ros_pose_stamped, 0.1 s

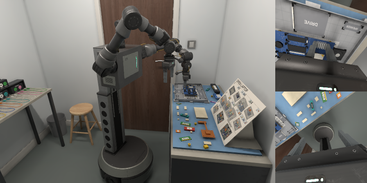R 455 -41 1108, 0 0 -100, 0 -100 0, 110. L 440 450 866, 0 1 -100, -34 94 1, 31. Base. Camera 849 -1110 1509, -47 78 -40, 86 50 -4
right_pose: {position: {x: 0.4551, y: -0.0412, z: 1.1076}, orientation: {x: 1.000, y: 0.000, z: 0.000, w: 0.000}}
right_gripper: {position: 0.1100}
left_pose: {position: {x: 0.4395, y: 0.4500, z: 0.8657}, orientation: {x: -0.172, y: 0.985, z: 0.004, w: 0.000}}
left_gripper: {position: 0.0311}
base: {forward: 0.0000, left: 0.0000, turn_left: 0.000}

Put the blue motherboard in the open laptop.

right_pose: {position: {x: 0.4552, y: -0.0412, z: 1.1075}, orientation: {x: 1.000, y: 0.000, z: 0.000, w: 0.000}}
left_pose: {position: {x: 0.4397, y: 0.4491, z: 0.8601}, orientation: {x: -0.174, y: 0.985, z: 0.003, w: 0.003}}
left_gripper: {position: 0.0212}
